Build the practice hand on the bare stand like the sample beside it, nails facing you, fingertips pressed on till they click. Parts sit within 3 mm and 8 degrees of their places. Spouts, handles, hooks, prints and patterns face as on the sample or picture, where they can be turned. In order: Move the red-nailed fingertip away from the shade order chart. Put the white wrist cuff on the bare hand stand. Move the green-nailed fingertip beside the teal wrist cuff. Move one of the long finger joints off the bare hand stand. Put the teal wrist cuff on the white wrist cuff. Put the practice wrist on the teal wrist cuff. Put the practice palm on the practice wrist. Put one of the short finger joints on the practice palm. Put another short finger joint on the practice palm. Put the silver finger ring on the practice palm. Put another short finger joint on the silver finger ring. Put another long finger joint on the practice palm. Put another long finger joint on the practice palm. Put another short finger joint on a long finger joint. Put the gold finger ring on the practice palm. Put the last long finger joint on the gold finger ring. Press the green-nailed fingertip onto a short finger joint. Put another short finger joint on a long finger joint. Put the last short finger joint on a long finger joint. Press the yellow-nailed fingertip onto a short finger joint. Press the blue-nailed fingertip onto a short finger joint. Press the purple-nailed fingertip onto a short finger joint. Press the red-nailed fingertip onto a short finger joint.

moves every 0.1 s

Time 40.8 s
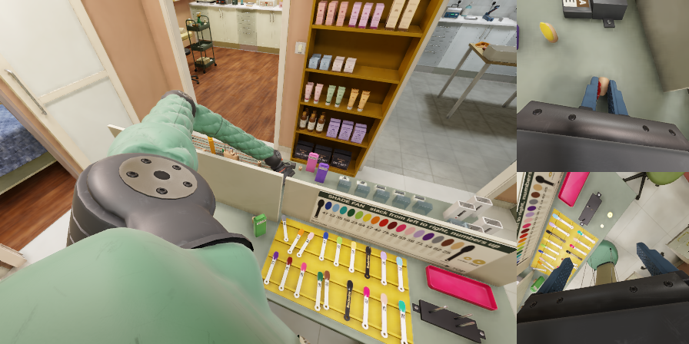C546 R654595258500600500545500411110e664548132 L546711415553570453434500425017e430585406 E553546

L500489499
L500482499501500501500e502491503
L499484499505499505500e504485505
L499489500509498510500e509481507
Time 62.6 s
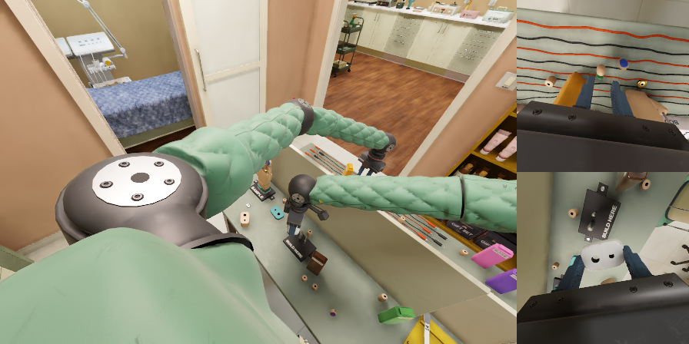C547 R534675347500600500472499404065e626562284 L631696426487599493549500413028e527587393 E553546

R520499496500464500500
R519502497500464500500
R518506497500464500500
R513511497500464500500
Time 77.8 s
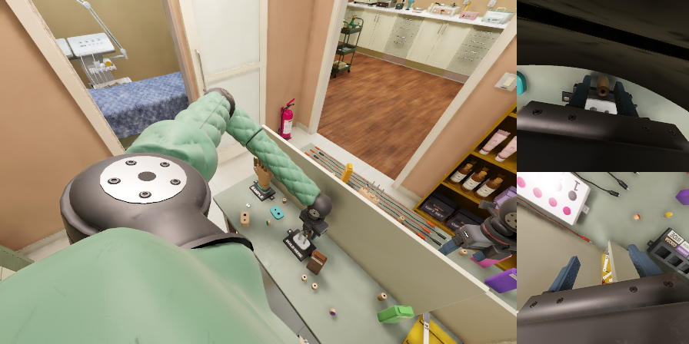C547 R645650310500600500599500486084e672543197 L554709357500600500560500420040e463585411 E553546

hold
hold
hold
L500499498
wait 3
L500499499500500500460
hold
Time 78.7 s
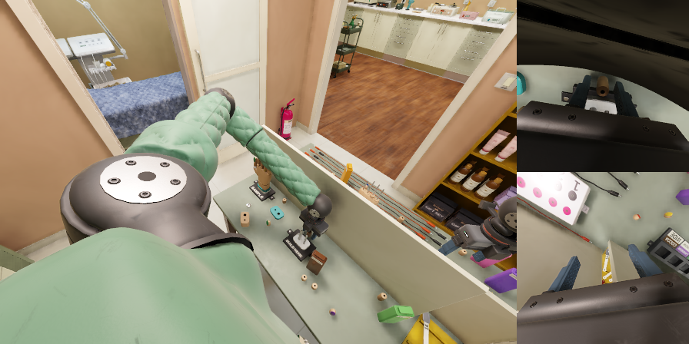C547 R645650310500600500599500486084e673543197 L554710357500600500560500420040e463585411 E553546

hold
L499498498
hold
hold
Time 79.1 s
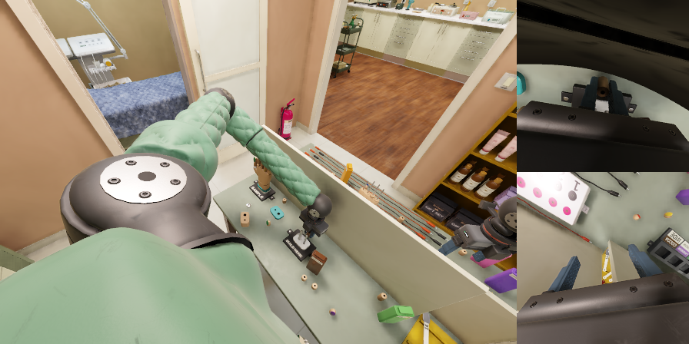C547 R645650310500600500599500486084e673543197 L554709357500600500560500420019e463585411 E553546

hold
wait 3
L499494498
L498487498
L497476497
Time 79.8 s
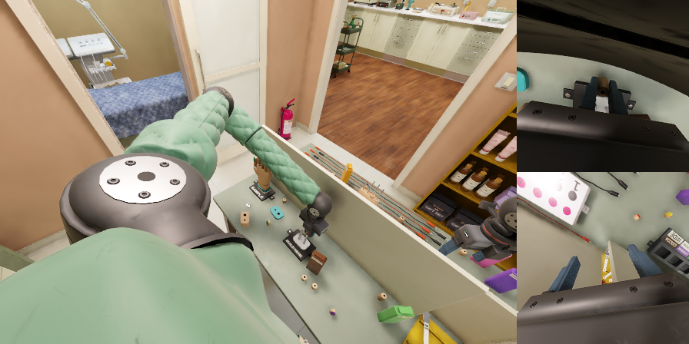C547 R644650310500600500599500486084e672543197 L554706356500600500560500420018e462584411 E553546

L496465496
L497456496e494480504
L497450497e492478504
L497449497e490477504
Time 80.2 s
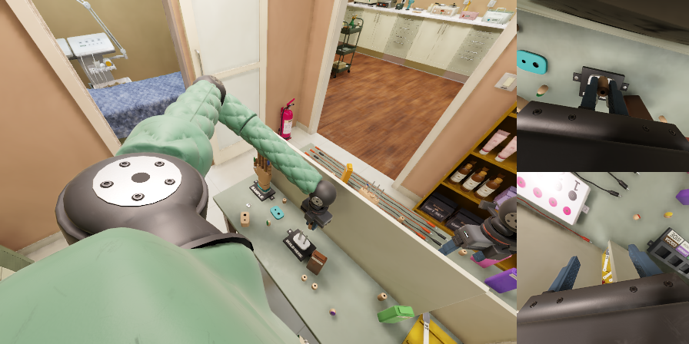C547 R645650310500600500599500486084e673543197 L553687356501600500560500420018e456576412 E553546

L495451497e490478503
L491459496
L485472495
L476486492
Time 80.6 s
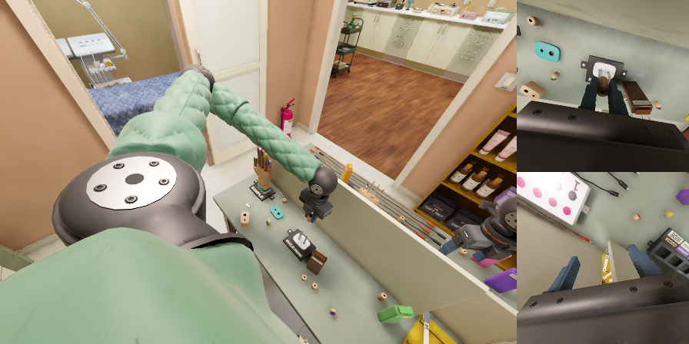C547 R645650310500600500599500486084e673543197 L547672354500600500560500420018e448568413 E553546

L465496490
L457504488
L453511486
L455519485e474505493
